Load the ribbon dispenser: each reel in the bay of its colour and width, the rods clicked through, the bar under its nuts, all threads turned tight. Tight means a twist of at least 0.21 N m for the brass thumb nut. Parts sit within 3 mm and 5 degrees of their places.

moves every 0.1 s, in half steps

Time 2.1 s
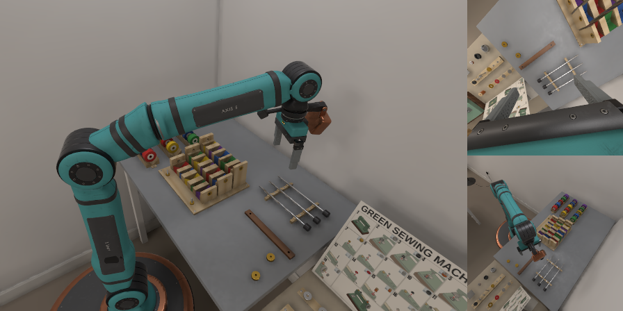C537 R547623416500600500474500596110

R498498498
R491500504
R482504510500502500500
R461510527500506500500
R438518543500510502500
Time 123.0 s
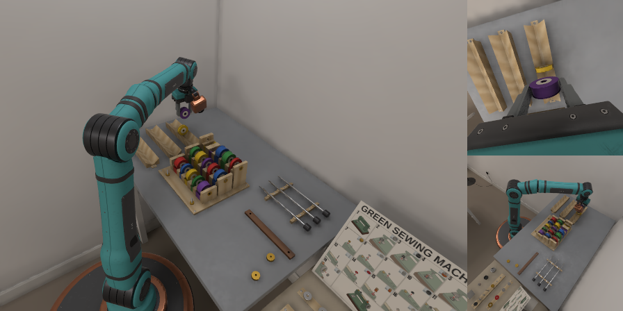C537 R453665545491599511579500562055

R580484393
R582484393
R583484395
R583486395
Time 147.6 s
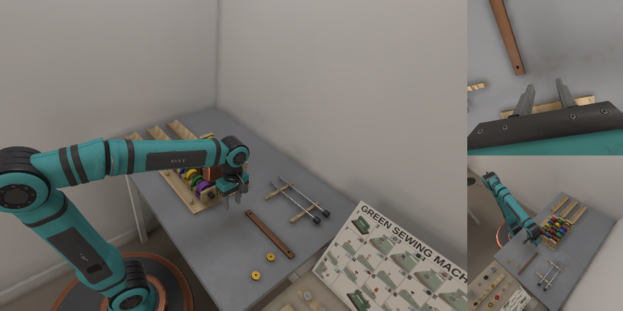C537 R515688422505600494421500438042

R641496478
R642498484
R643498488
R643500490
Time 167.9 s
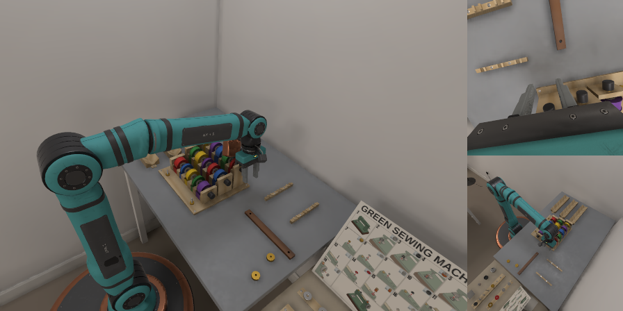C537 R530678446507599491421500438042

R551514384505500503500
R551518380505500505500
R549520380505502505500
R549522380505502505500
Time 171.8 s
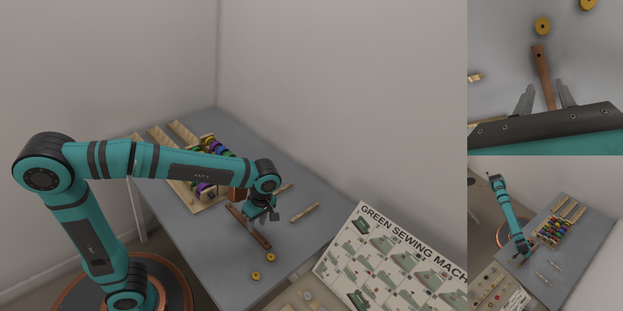C537 R533691402500600500421500439042

R497522503
R493538506
R494548508
R494544508
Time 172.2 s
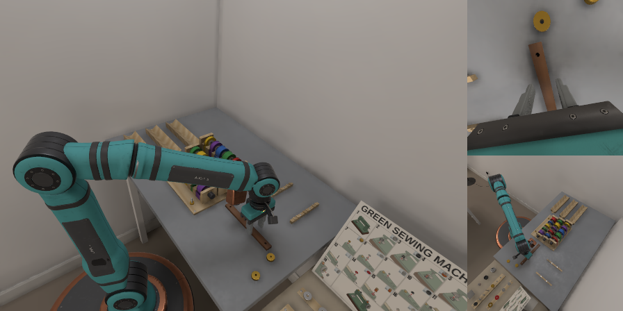C537 R532696403500600500421500439042

R495532505
R497516503
hold
hold
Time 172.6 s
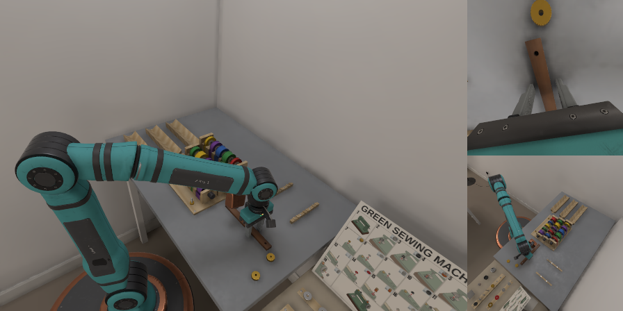C537 R532701404500600500421500439042

hold
R498498498500500500474
hold
hold
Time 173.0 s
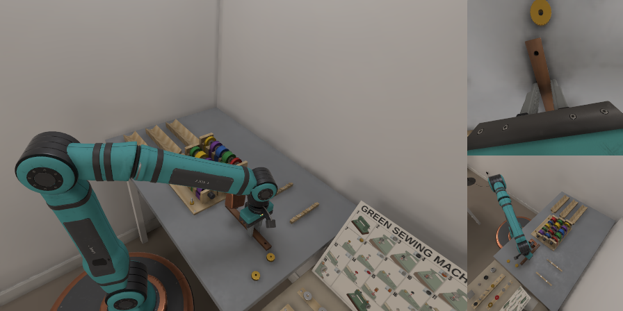C537 R532701404500600500421500439023

hold
R500492500
R500480500
R498456500502500500490
R498428500
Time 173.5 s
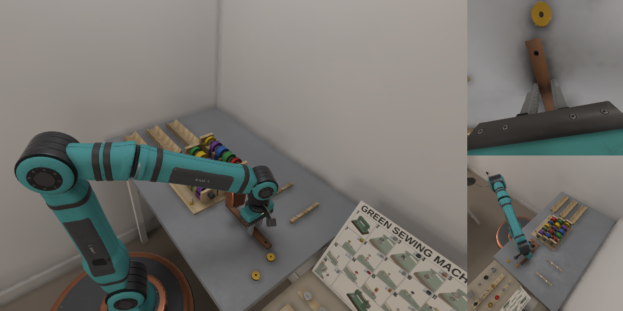C537 R532699404500600500421500439023

R493400504
R483382508
R464380521
R440390534
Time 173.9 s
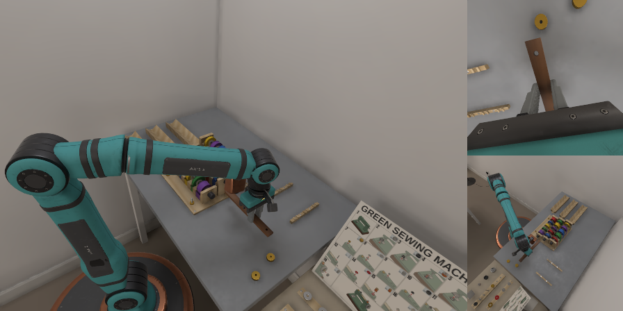C537 R530684405500600501421501439023

R417414550
R399440562
R388464569
R383484572
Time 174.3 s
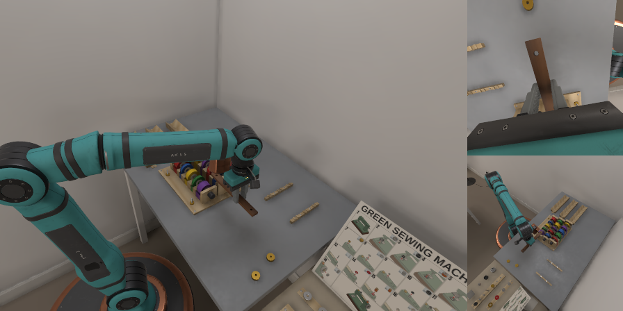C537 R515669415501600500421501439023

R379498571
R379510573
R381518572
R381524570
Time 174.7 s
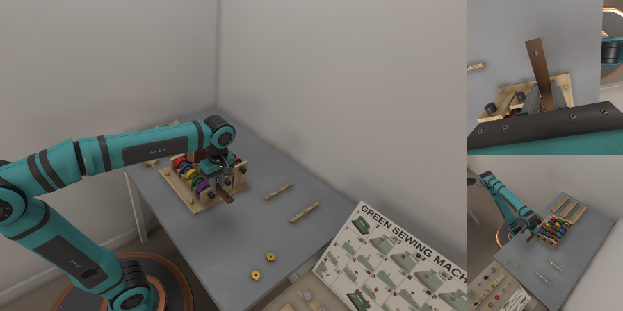C537 R495670427501600500421501439023

R381528570500498502500
R383534570
R386544569
R393556563
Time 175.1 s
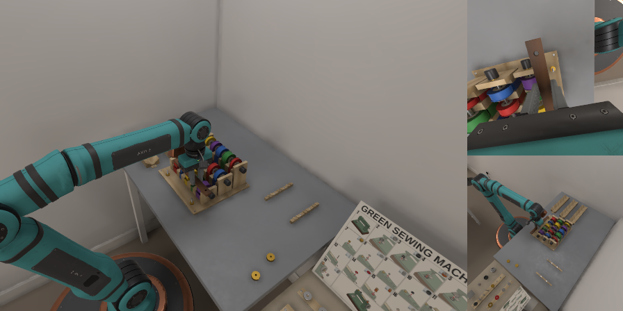C537 R476675438501600499421500439023

R414568553
R442574534
R469566517
R487550507
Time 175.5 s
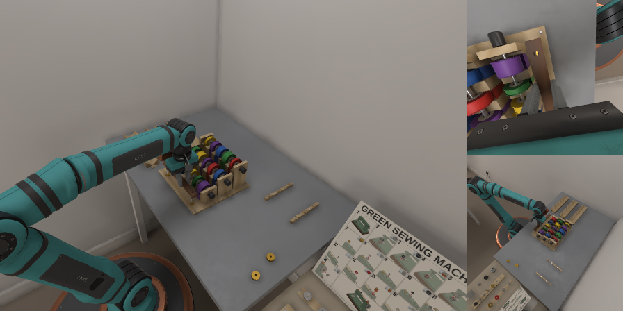C537 R464687445500600499421500438023

R494530501
hold
R498504500
hold
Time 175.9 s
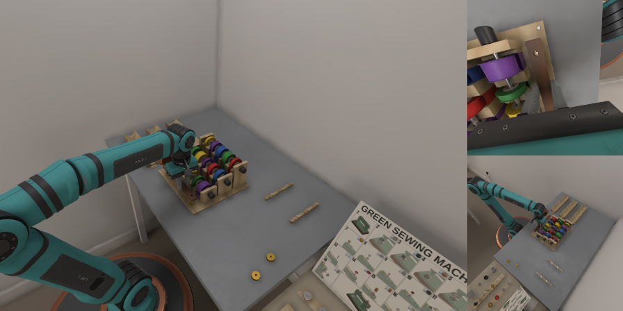C537 R464691446500600500421500438023

hold
R498502500
R498504500
R498506500
R498508500
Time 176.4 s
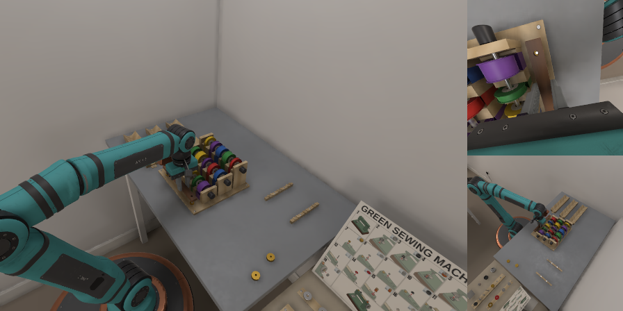C537 R464692446500600500421500438023

R498514498
R500518498
R500522500
R500524500
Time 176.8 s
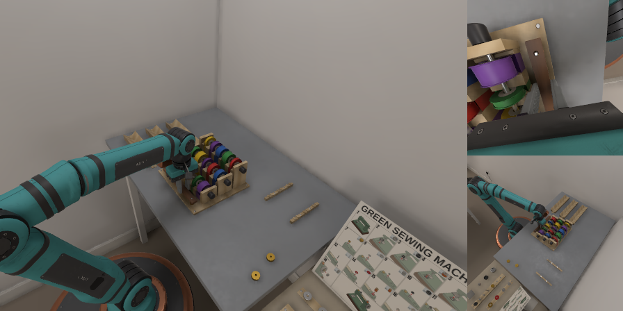C537 R464695446500600500421500438023

R498522500
R498516500
R498508500
hold
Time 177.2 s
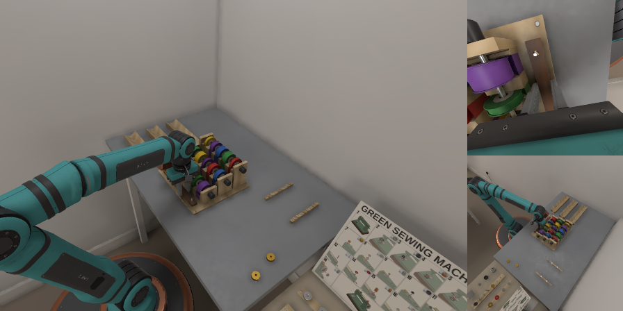C537 R464698446500600500421500438023

hold
hold
R498500500500500500511
hold
hold
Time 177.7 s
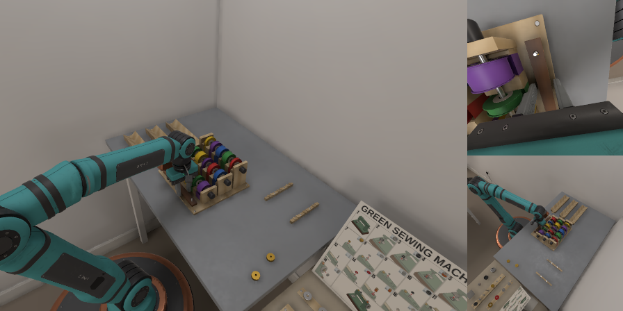C537 R464698446500600500421500438034

hold
R500492498
R500480498
R500456498
R500430500
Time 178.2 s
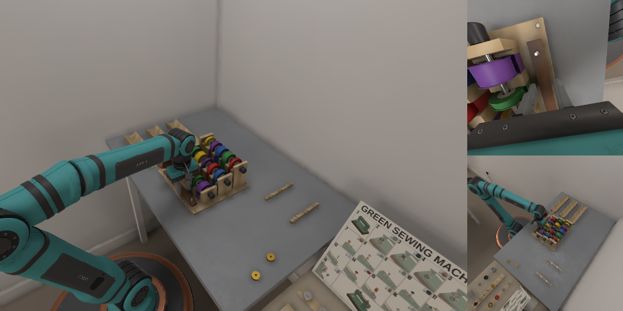C537 R464694445500600500421500438034

R509418486
R530422462
R551442435500494500500
R567464415500486500500
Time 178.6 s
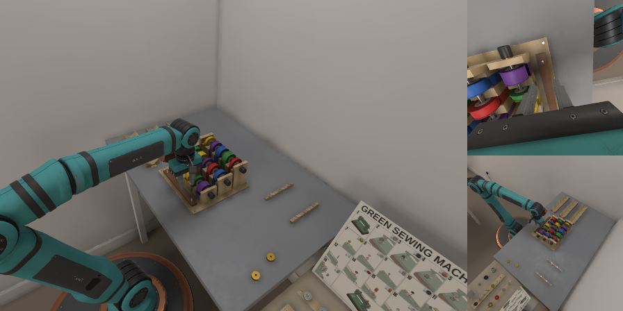C537 R470682439500600500422500437034

R575482405500480498500
R578496400500480498500
R579504398498480498500
R581510397498482498500
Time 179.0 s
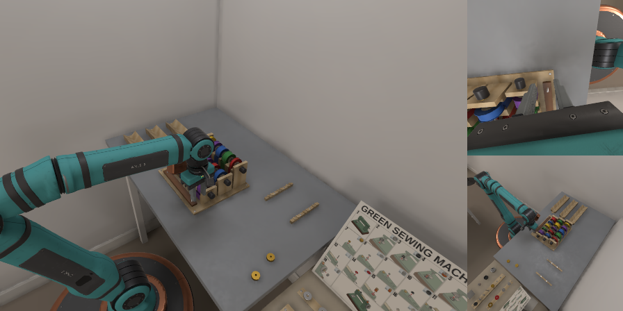C537 R483681422499600501430500428034

R585512395498482498500
R586514392498482498500
R588514390498482498510
R587514388498482498500
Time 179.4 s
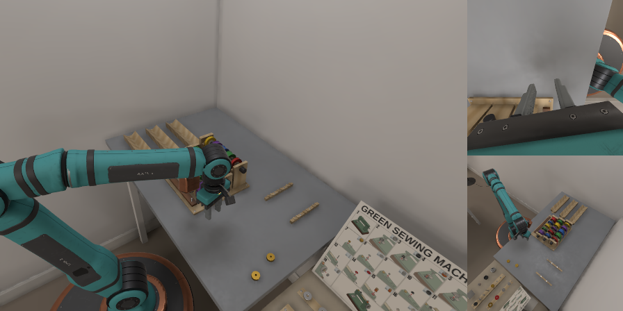C537 R497683405499600502438501421044

R589514387498482498500
R589514387498482498500
R589514387496482499500
R589514387496482499500
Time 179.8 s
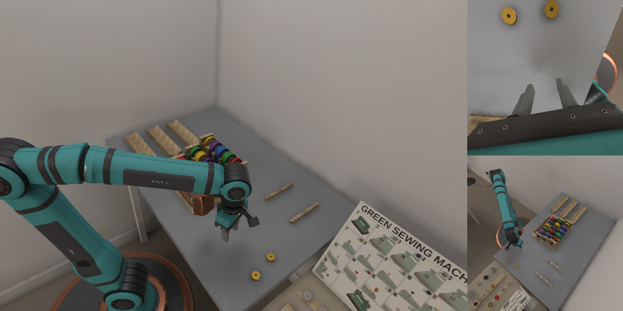C537 R510685389499600502446501416044

R587514388498480498500
R581514395498480498500
R571514406498482498500
R562514420498488498500
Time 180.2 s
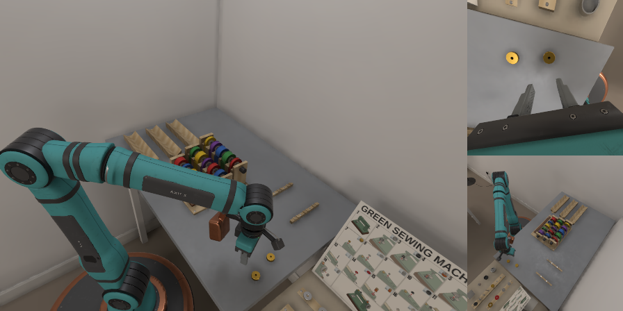C537 R524688371499600501456501410044

R550516433498492498500
R533518456
R517518476
hold
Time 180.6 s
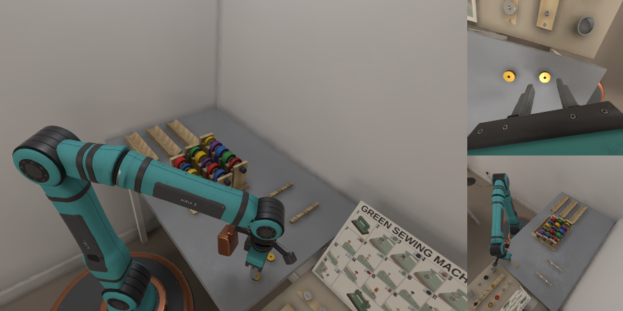C537 R531691363500600501459501409044

R500506498
hold
hold
hold
R500508500
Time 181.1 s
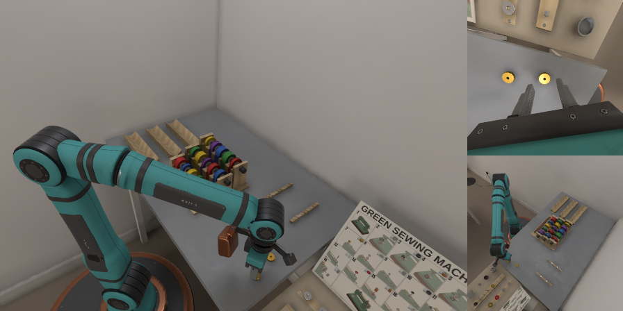C537 R531692362500600500459500409044

R500520500
R500538500
R498548502
R498544502
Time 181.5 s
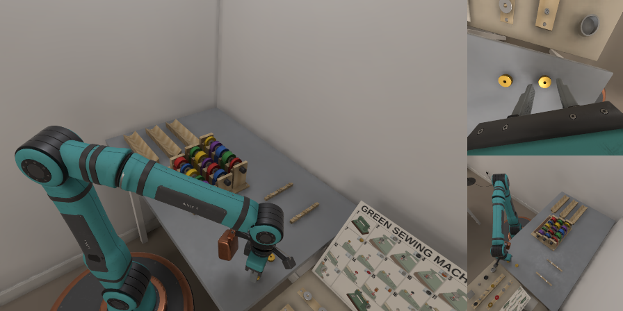C537 R531697362500600500459500409044

R498530502
R498516500
hold
hold
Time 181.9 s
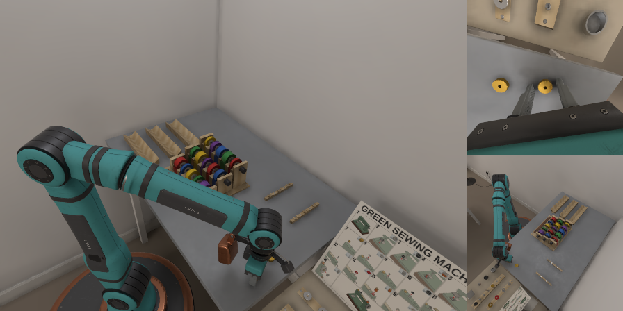C537 R531701363500600500459500409044

hold
R498498500500500500476
hold
hold
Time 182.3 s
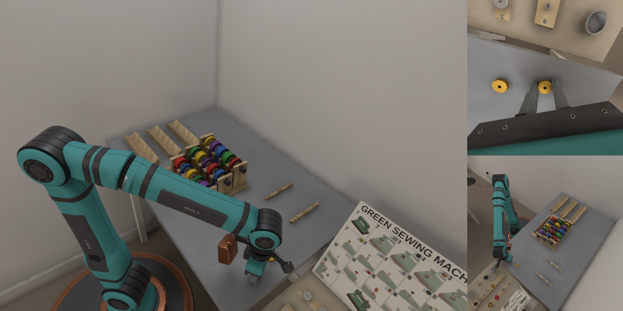C537 R531701363500600500459500409027

hold
R498490500
R496480501
R488462511500500500490
R476444528
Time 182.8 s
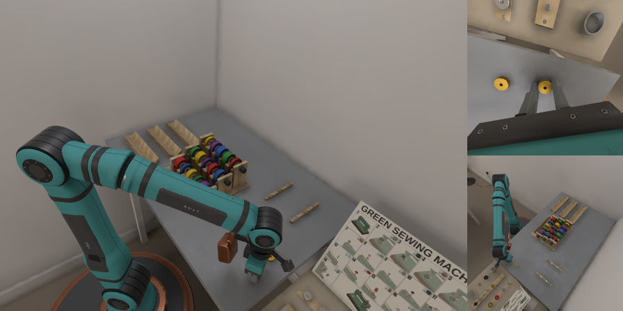C537 R531699363500600500459500409027

R456436551500498498500
R439438573500492498500
R424450589500486500500
R418462599500478500500
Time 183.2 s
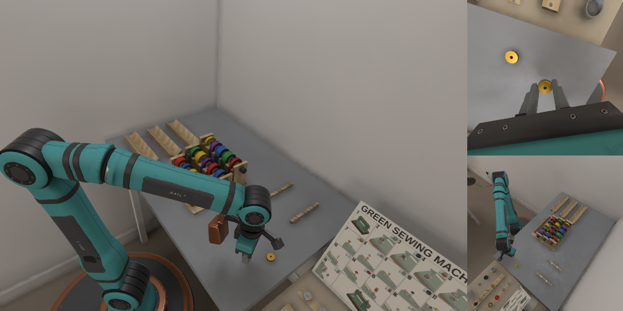C537 R524690371501600500461500408027

R414474602500474502500
R413482604502474502500
R413488604502476502500
R411492604502478502500
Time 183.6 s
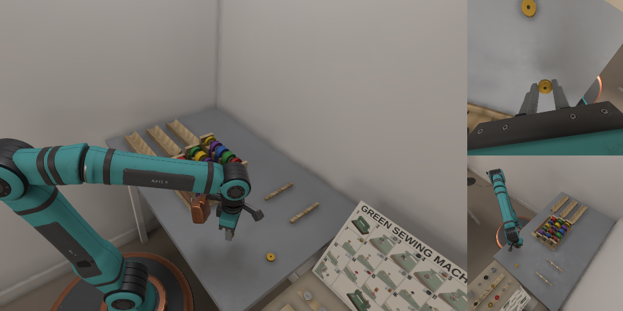C537 R508686391500600499475499403027

R411496604502478502500
R411498606502478502500
R411500606502476502500
R411502606502474502500
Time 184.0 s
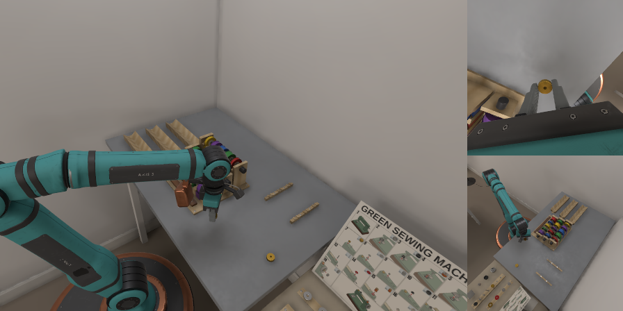C537 R494685409500600499488499401027

R413506604502472502500
R414510602502474502500
R423516593502482502500
R434520579502490502500
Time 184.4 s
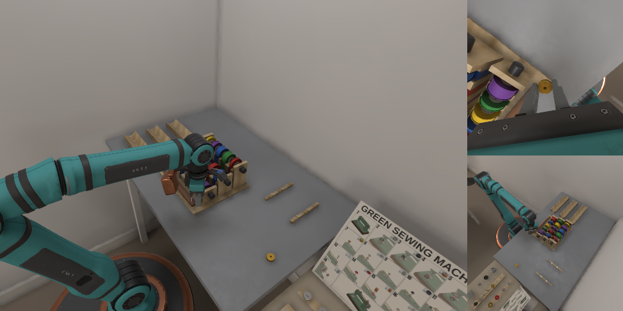C537 R480687425501600499502499400027

R452520558
R471520535502498502500
R486516518
hold
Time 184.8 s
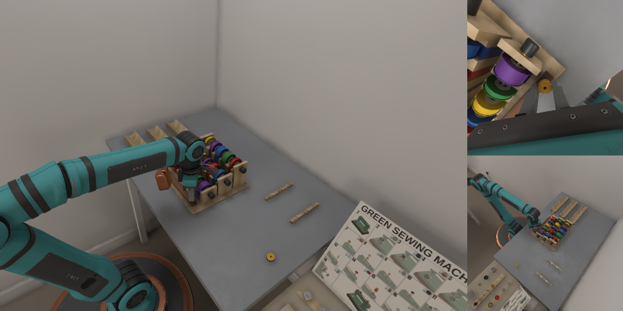C537 R474690433500600500504500400027

hold
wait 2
R498500500
R500504500
R500510500
